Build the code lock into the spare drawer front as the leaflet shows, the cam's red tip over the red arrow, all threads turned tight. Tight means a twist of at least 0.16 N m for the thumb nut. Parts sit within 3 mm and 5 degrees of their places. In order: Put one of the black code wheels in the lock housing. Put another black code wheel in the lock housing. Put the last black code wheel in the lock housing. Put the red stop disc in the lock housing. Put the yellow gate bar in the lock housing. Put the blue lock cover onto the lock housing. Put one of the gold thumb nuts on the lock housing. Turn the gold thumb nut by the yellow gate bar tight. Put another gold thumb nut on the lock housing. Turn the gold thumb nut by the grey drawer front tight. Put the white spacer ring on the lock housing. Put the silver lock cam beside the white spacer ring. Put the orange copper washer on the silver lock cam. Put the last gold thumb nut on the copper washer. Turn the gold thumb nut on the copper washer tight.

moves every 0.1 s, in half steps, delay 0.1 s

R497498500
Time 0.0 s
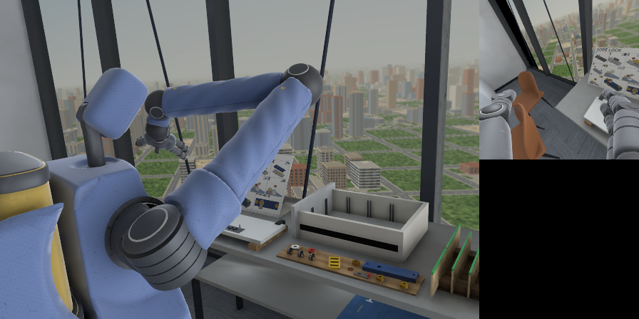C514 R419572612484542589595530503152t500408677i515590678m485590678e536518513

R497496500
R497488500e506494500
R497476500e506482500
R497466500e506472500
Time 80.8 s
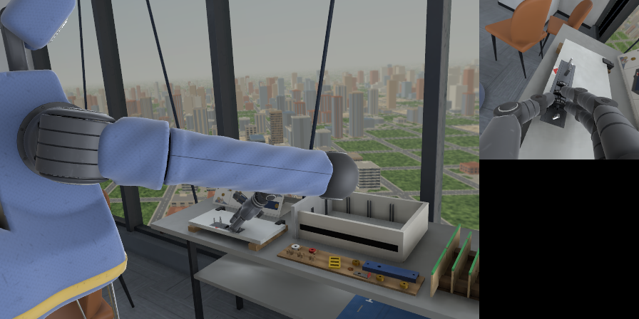C514 R483658615447568550545473585013t500480676i515512676m485520679e546569468

Rt500499500i500501500m500501500
Rt500498500i500503500m500502500
Rt500496500i500504500m500503500
Rt500495500i500505500m500504500
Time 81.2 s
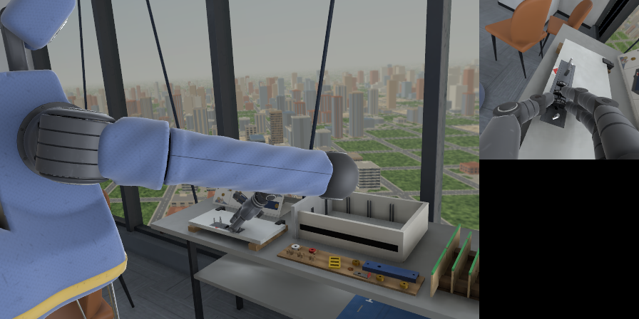C514 R483658615447568550545473585017t500479676i515514676m485523679e546569469

Rt500493501i500509501m500503499
Rt500492501i500508501
Rt500491501i500507501m500500499
Rt500492502
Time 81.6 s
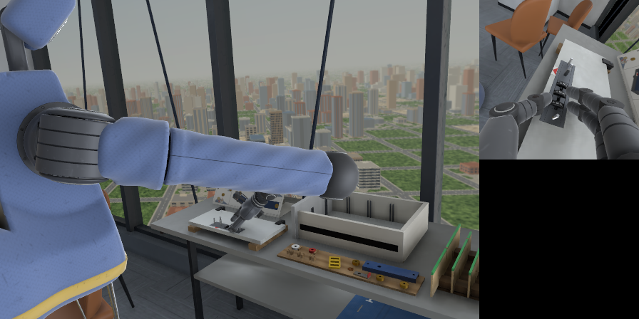C514 R483658615447568550545473585026t500475675i515522677m485525678e546569468

Rt500493502
Rt500493502
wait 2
R497498500
R497494500t500493502
R496484499
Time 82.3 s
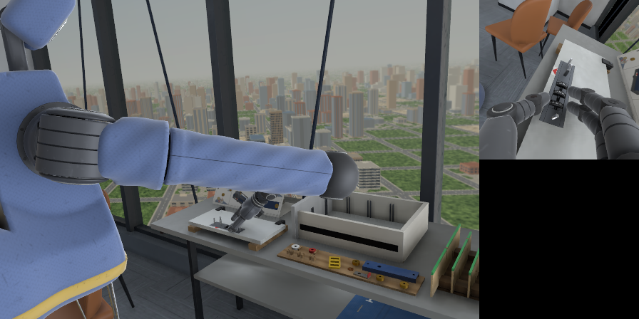C514 R483657615447568550545473585032t500470677i515524678m485525678e546568469

R499470499499500499500t500497501e506478503
R500442497494500494500t500504500e508454511
R501420496489498489500t500507499e508430520
R507424493481498477500e501408544
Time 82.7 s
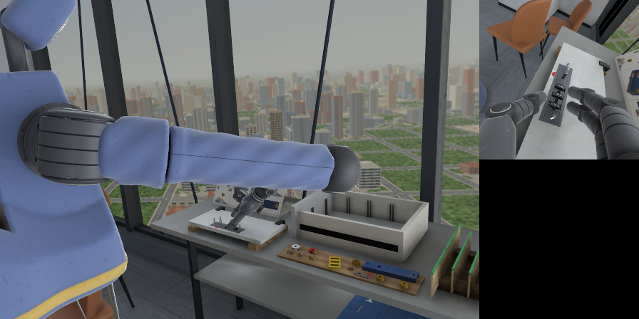C514 R483651615448570548545474586036t500467678i515524678m485525678e547563469

R516440487471500467500t500504499e491386565
R523454483467500463500
R529464478464498463500
R531468475465498464500
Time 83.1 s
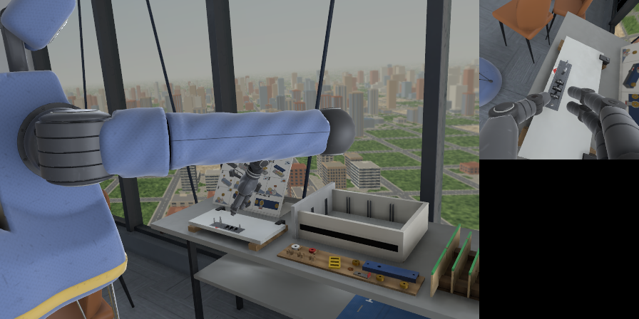C514 R487638612464587534540481590029t500473677i515524678m485525678e546541480

R531470475469500466500
R526476478476500473500
R519482485483500483500
R510490493492500491500
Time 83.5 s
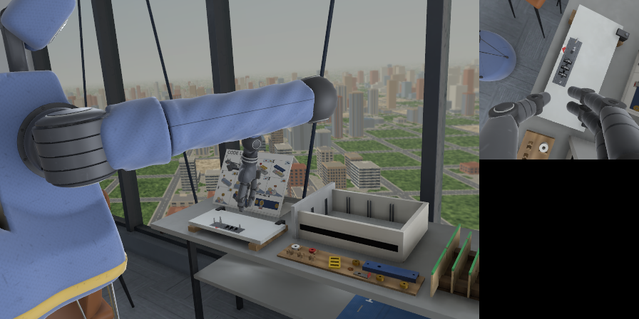C514 R495632606485598514537492593029t500473677i515524678m485525678e539524493

hold
hold
hold
hold
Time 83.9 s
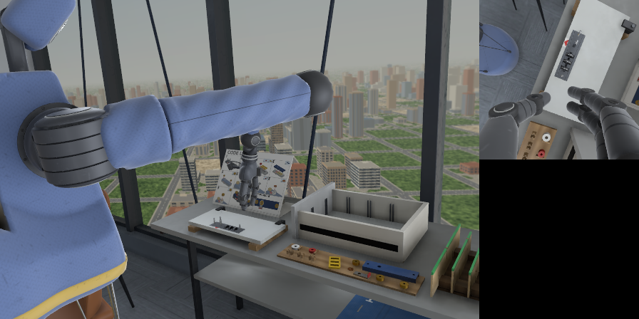C514 R496632605488599511537494593029t500473677i515524678m485525678e538521496

R496498499
Rt500497501i500504501m500503501
Rt500482505i500519505m500519505
Rt500462506i500542505m500542505
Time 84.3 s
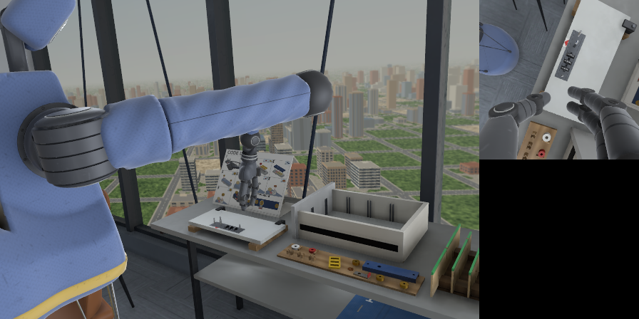C514 R496632605488599511537494593030t500473677i515525678m485525678e538521496

Rt500446501i500551501m500550501
Rt500455496i500547495m500546495
Ri500528495m500529494
Rt500485495i500514496
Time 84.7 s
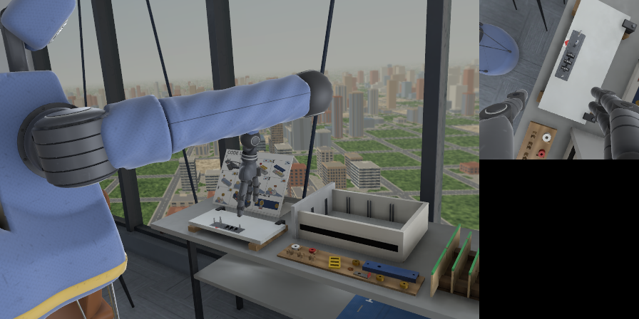C514 R496632605488599511537494593133t500421681i515576682m485576682e538521496

hold
hold
R503500497t500509500i500492500m500492500e499496501
R510500493501500499500t500513500i500488500m500488500
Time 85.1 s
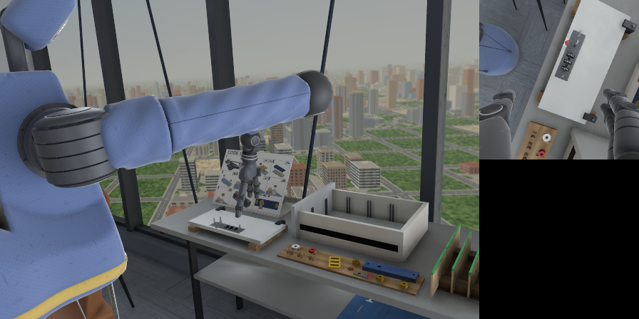C514 R496632605488599511537494593152t500407676i515590678m485590678e538521496

R520494486511500497500t500512500i500488500m500489500
R529490478523500497500t500509500i500489500m500489500
R534484472533498496500t500507500i500489500m500489500
R536480471541498493500t500507500i500489500m500489500
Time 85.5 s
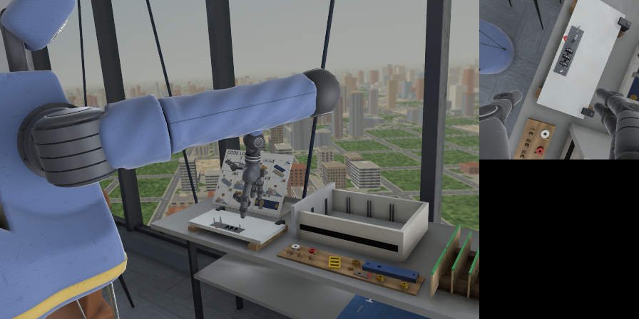C514 R501631602490598519536486592133t500421677i515576678m485576678e543521486

R537478472547500494500t500506500i500489500m500489500
R536478474548500492500t500507500i500489500m500489500e546544355
R536478474548500489500t500507500i500488500m500489500
R533480474547502488500t500508500i500488500m500489500
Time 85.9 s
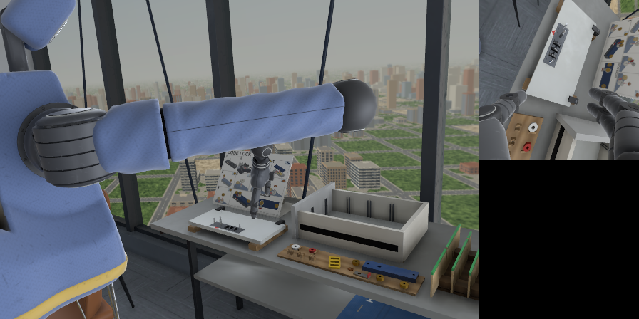C514 R510627597495587549534455583110t500430677i515562678m485562678e554528457

R536486474544502488500t500509500i500488500m500489500
R537488475536502488500t500509499i500488494m500488496e510554387
R537498475523504489500t500509499i500488489m500488491e504530421
R536504476510504490500t500509500i500487483m500488486e502520445
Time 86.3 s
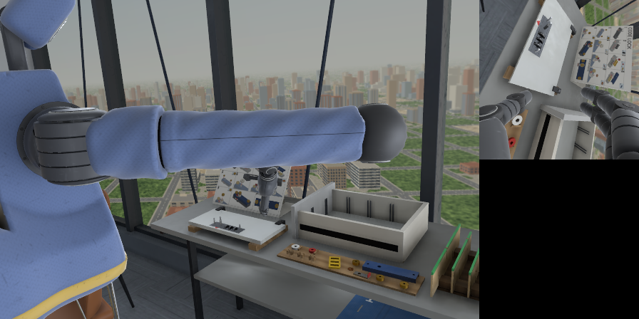C514 R518623591504569573529430565086t500440677i515547677m485549678e557539431

R536508479502504490500t500509500i500489487m500488485e499510467
R537512478497504491500t500512493i500490493m500489491e499500476
R537514478496504493500t500512489i500490498m500490496
R537514478494504491500t500512485i500494500
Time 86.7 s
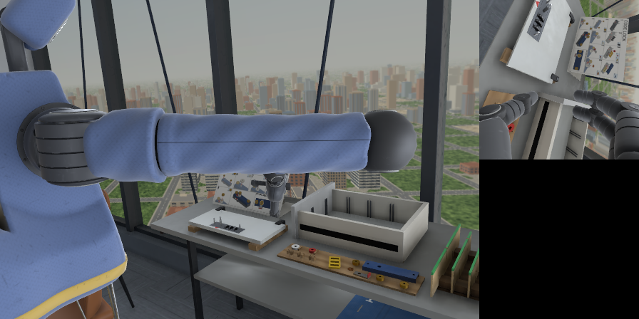C514 R527625586511566575525426562058t500452675i515532661m485532661e557540423

R536514476494504491500t500512488i500495500m500494499
R534512478493506493500t500509493i500496500m500495500
R537514478490506493500t500507497m500496500e500488497
R536518479486504494500t500505500m500498500
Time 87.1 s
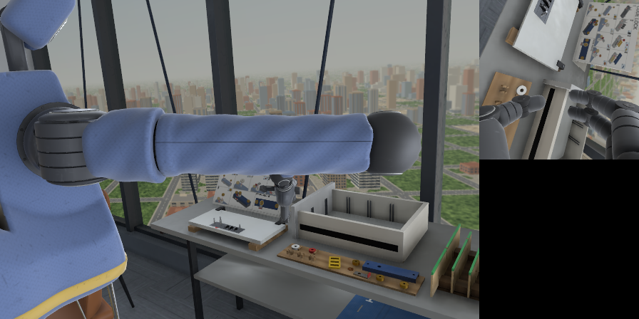C514 R536629581517568571524427564034t500468659i515524660m485525660e557540420

R537524481475504497500t500505500
R538532482463504502500m500499500
R537538484455504508500t500504499i500498499m500497499
R537546484448502512500t500501499i500499499m500499499e494464609
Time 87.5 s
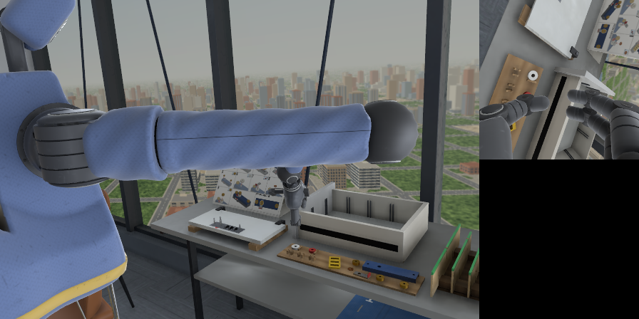C514 R544635576519579558524439575027t500473659i515522660m485523660e558535426

R534558486443502513500t500502500i500501500m500501500e486470629
R528568489443502513500
R518570496447502515500
R508566500452500516500
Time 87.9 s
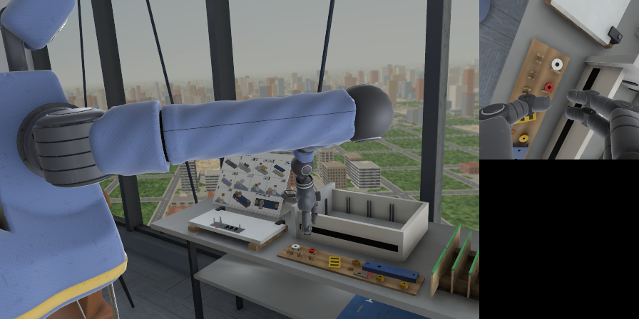C514 R552649571510597524530475592024t500476658i515522660m485522660e555530450

R500546503459500515500
R496524504469502511500e460500611
R497506503483500505500e475490569
hold
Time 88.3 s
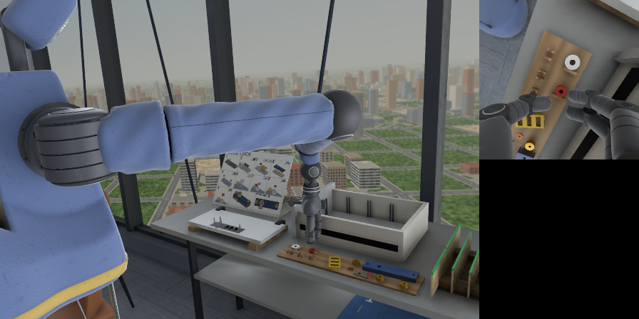C514 R553660571498600494531506595024t500476659i515523660m485523660e548532476

hold
R497498500
hold
hold
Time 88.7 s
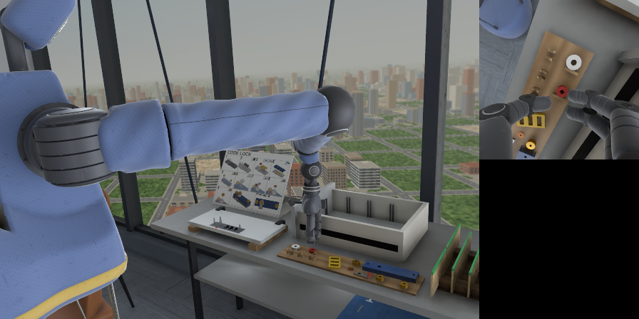C514 R553660571497600492531508595024t500476659i515523660m485523660e547531479

hold
hold
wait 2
R497496500
hold
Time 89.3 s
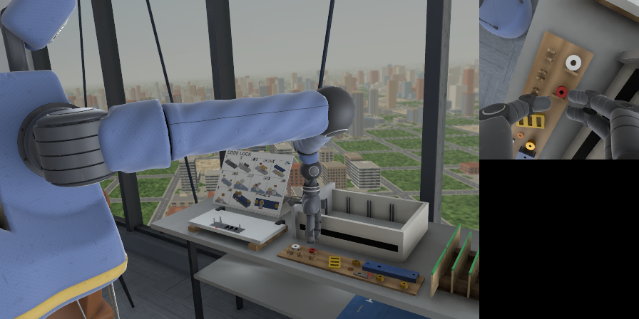C514 R553660571497600492531508595024t500476659i515523660m485523660e547531479

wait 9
R497506500504502499500
R494516500509502497500
R493524498510500496500
R494526500510500496500
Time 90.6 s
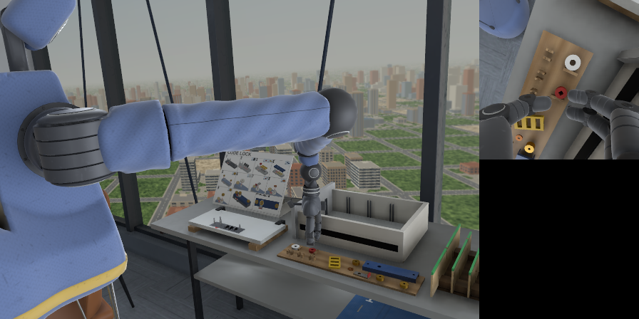C514 R553662571498600495532505595024t500476659i515523660m485523660e548533476

R497526500
R497524500
R496520501
R497512500
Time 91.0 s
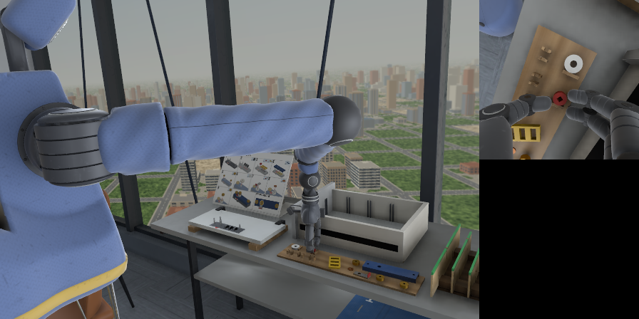C514 R553669571500600499532501595024t500476659i515523660m485523660e549537474

R497504500
hold
R499504499
hold
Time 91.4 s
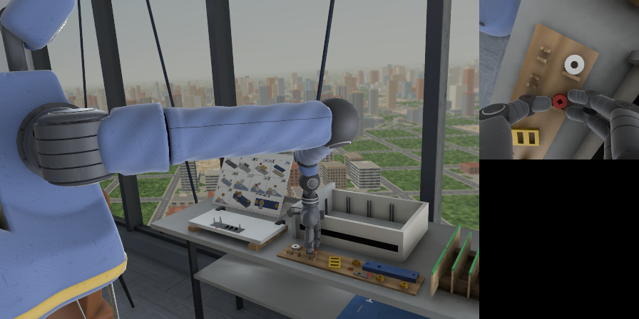C514 R553670571500600499532501595024t500476658i515523660m485523660e548538475

hold
R499500499
R499492499e502498493
R499478499e503490492
R499466499e503484492
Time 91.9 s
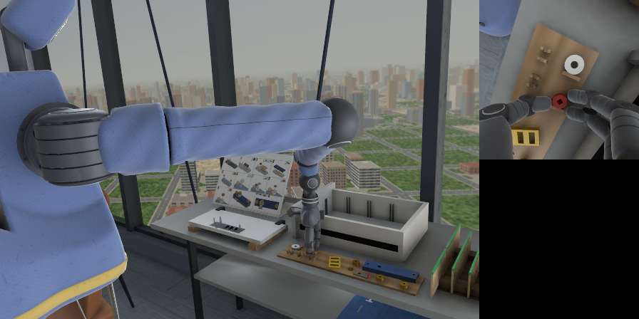C514 R553670571500600498532502595024t500476658i515523660m485523660e548538475

R496460499e507480493
R497462500
R499470501
R497482503
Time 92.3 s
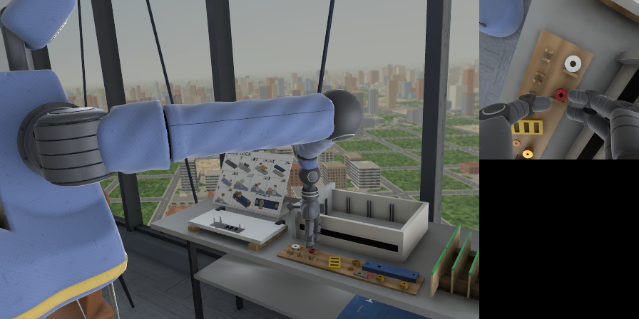C514 R553663571500600499532500595024t500476659i515523660m485523660e549533473

R496490501
hold
hold
hold
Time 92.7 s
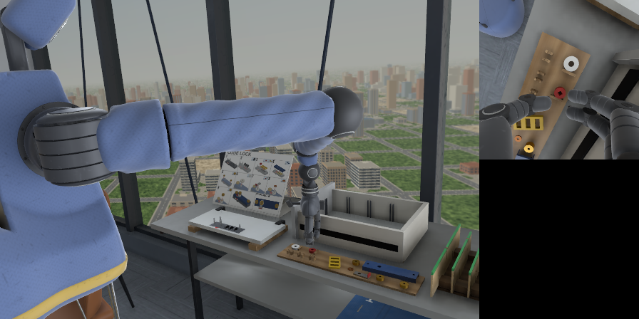C514 R553660571500600499532501595024t500476659i515523660m485523660e549532472

R497486500t500494500i500506500m500506500
R497472500500502500500
R500448503501514499500
R503440506501526499500
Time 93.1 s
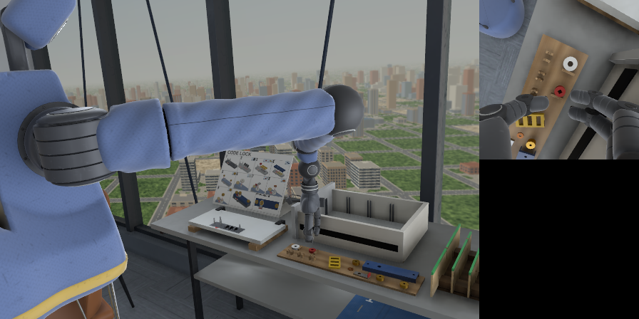C514 R553657571500600499534500594034t500471659i515528660m485527660e549530472

R504476507500532500500e499498504
R501522507499532501500
R499542504500524500500
R499536501500514500500
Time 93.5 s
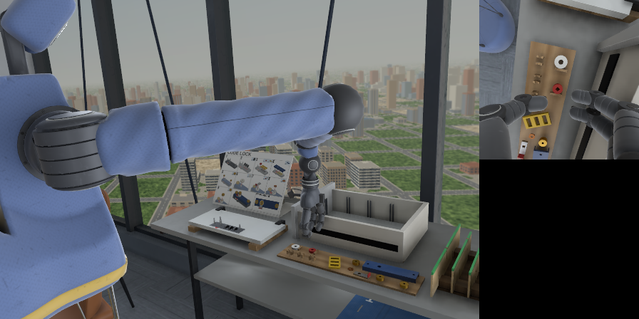C514 R554655573500600500554500584036t500470659i515529660m485529660e549530472

R497524500500506500500
R497512500
R497504500
hold
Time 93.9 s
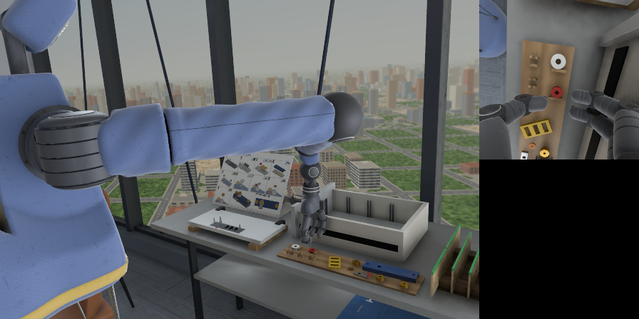C514 R554660573500600500558500582036t500470659i515529660m485529660e549534472

hold
hold
R497496500
hold
R497494500
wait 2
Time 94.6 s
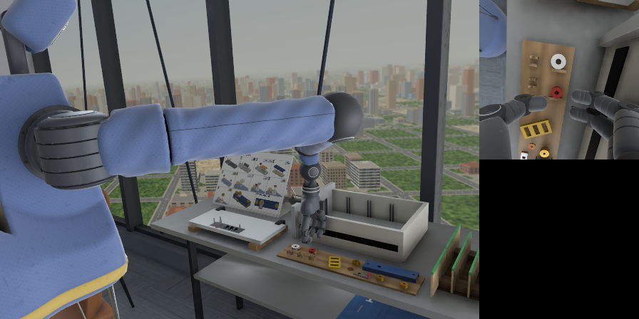C514 R554660573500600500558500582036t500470659i515529660m485529660e549534472

hold
R497506500
R497516500
R497524500
R497528500
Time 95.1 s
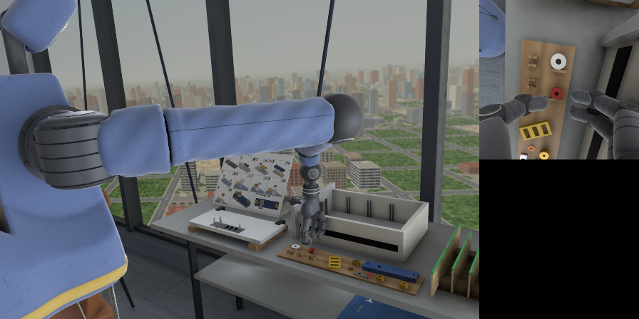C514 R554662573500600500558500582036t500470659i515529660m485529660e549536473

R496530499
R496526499
R497516500
R497510500
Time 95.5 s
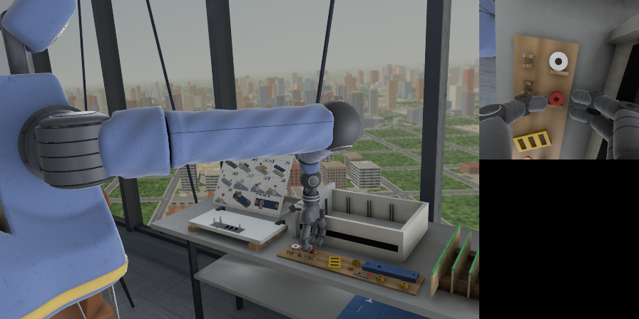C514 R554669573500600500558500582036t500470659i515529660m485529660e549541474

R497506500
hold
hold
hold
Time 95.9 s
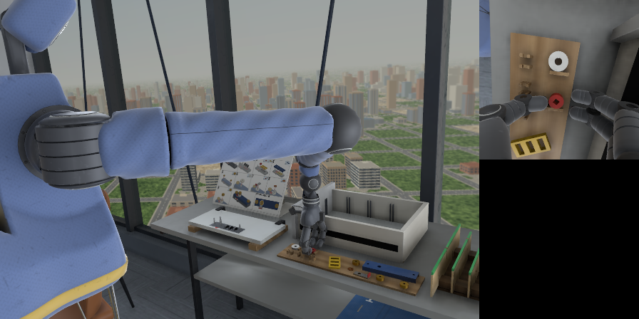C514 R554670573500600500558500582036t500470659i515529660m485529660e549541473

hold
Rt500506500i500495500m500495500
hold
Ri500495500m500495500
Rt500503500i500495500m500495500
